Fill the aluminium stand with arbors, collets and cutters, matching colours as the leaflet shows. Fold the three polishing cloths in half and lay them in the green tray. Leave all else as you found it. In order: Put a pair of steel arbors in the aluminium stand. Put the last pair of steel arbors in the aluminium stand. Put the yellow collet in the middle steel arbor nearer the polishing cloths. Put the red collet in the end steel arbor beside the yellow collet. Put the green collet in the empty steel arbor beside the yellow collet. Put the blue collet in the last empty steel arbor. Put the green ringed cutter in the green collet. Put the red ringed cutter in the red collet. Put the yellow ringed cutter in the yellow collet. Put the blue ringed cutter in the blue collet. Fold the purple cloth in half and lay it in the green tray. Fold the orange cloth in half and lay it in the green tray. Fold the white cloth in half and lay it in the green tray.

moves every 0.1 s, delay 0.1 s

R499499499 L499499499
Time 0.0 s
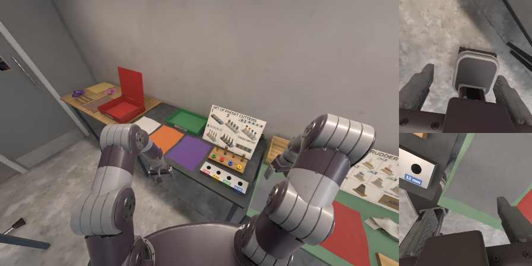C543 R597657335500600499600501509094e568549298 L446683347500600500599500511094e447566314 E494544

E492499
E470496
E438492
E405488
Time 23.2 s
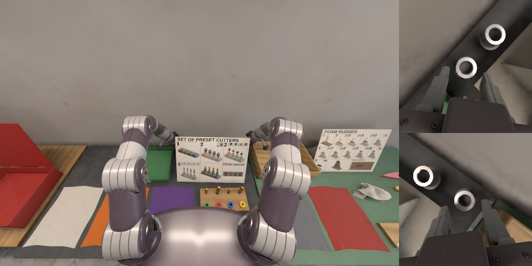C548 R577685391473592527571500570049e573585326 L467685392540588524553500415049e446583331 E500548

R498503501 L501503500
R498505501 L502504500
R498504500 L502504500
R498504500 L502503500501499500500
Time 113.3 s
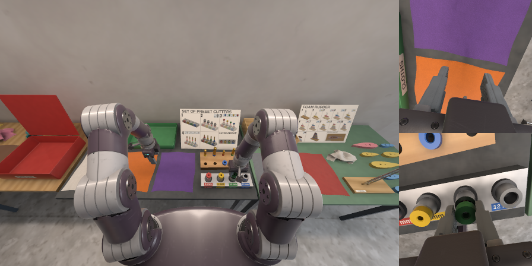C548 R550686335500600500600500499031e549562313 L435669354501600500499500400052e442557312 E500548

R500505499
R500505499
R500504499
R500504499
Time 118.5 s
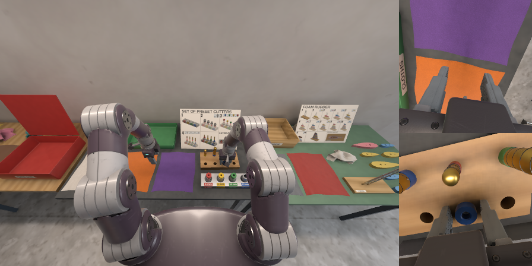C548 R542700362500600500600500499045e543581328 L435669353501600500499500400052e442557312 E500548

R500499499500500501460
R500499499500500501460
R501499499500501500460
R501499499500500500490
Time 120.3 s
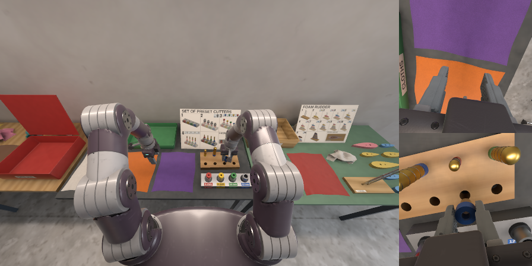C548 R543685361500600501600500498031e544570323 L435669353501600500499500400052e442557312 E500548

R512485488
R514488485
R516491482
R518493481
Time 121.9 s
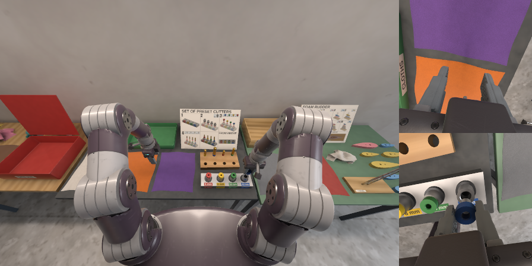C548 R568677335499600500600501498031e560556306 L435669354501600500499500400052e442557312 E500548

R500499499
hold
hold
R499501499
R498503499
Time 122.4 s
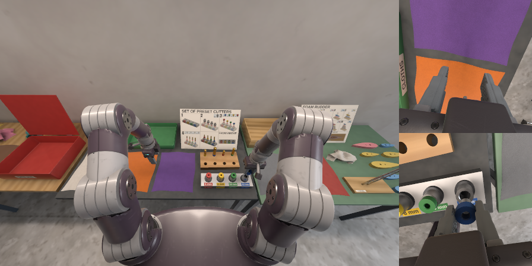C548 R569677334499600500600501498031e560556306 L435669354501600500499500400052e442557312 E500548

R498504499
R499504499
R500505499
R500505499
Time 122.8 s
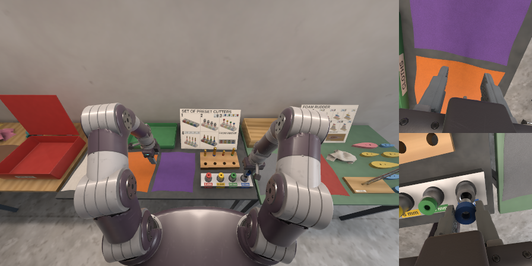C548 R568679334499600500600501498031e560557307 L435669354501600500499500400052e442557312 E500548

R500504500
R500504500
R500504499
R500505499
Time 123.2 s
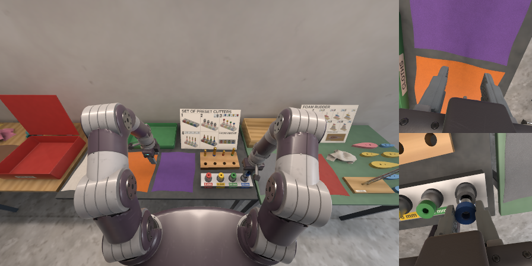C548 R568681335499600500600501498031e560559309 L435669354501600500499500400052e442557312 E500548

R500505499
R500504499
R500504499
R500504499
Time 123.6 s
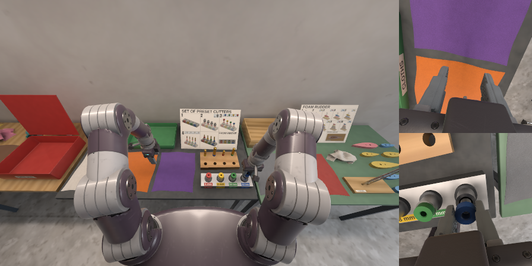C548 R568683335499600500600501498031e561561310 L435669354501600500499500400052e442557312 E500548

R500504499
R500504499
R500505499
R500505499
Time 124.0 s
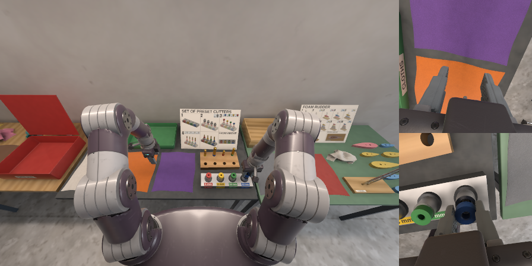C548 R568686334499600500600501498031e561562311 L435669354501600500499500400052e442557312 E500548

R500504499
R499504499
R499504499
R500505499
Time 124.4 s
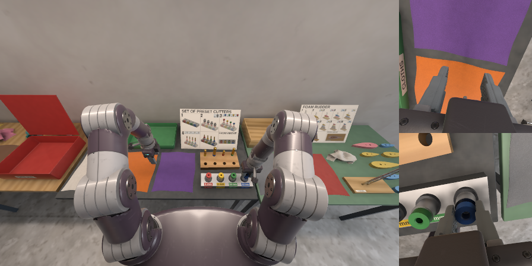C548 R568688335499600500600501498031e562564313 L435669354501600500499500400052e442557312 E500548

R500505499
R500504499
R500499499
hold
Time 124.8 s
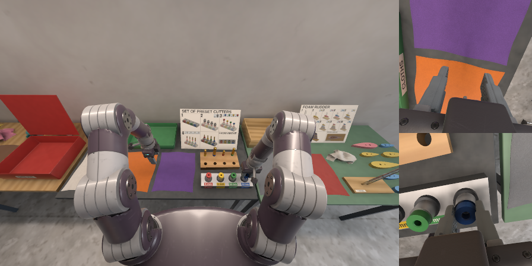C548 R568689335500600500600500498031e562565314 L435669354501600500499500400052e442557312 E500548

hold
hold
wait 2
R500499499500500500514
hold
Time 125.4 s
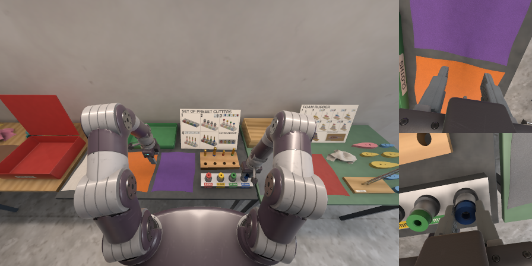C548 R568689335499600500600501498031e562565313 L435669354501600500499500400052e442557312 E500548

hold
hold
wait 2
R500491499500500499491
R500483500
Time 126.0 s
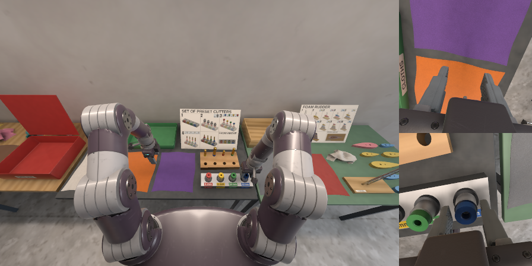C548 R568689334499600500600501498045e562565313 L435669354501600500499500400052e442557312 E500548

R500478505
R500478511
R499481520
R499486527
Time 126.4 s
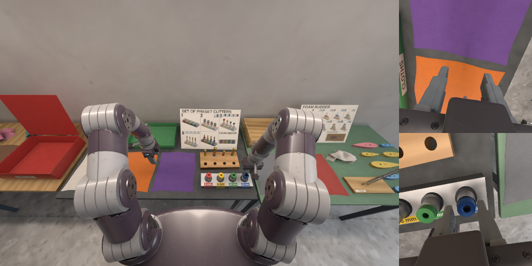C548 R568681337500600500600500498036e560559310 L435669354501600500499500400052e442557312 E500548

R496490529
R493493529
R490496528
R487498528
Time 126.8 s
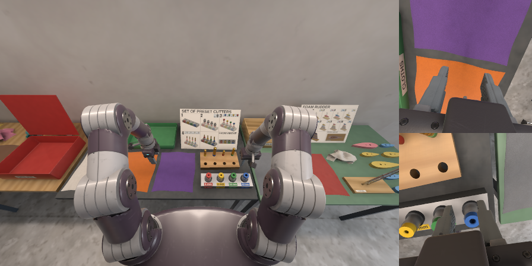C548 R567676349500600500600500498036e558560313 L435669354501600500499500400052e442557312 E500548

R485498528
R485499528
R487501528
R489503528
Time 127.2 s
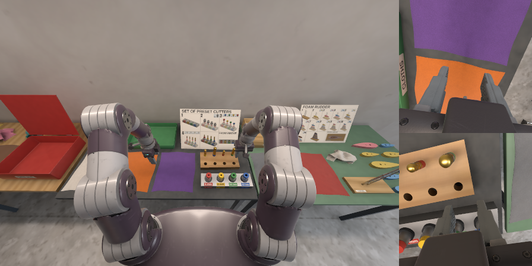C548 R561676362501600500600499498036e554564319 L435669353501600500499500400052e442557312 E500548

R493507529
R497509527
R499509521
R500506514
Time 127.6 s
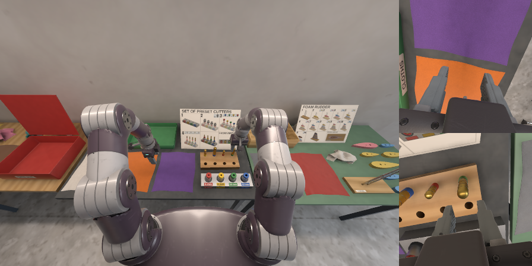C548 R558679374501600499600499498036e552572325 L435669353501600500499500400052e442557312 E500548

R500502506
hold
hold
hold
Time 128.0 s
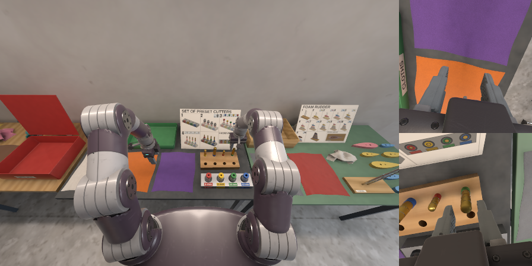C548 R558681378500600500600500498036e552575328 L435669353501600500499500400052e442557311 E500548

R501500499
R501502499
R501504499
R501505499
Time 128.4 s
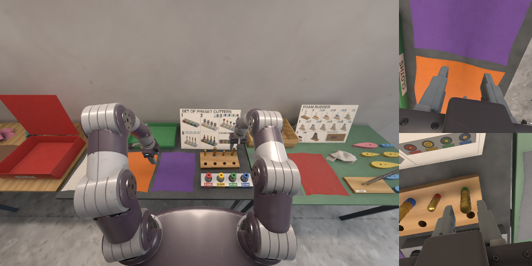C548 R558681378500600500600500498036e552576328 L435669353501600500499500400052e442557312 E500548

R500505499
R500505499
R500504500
R500504500
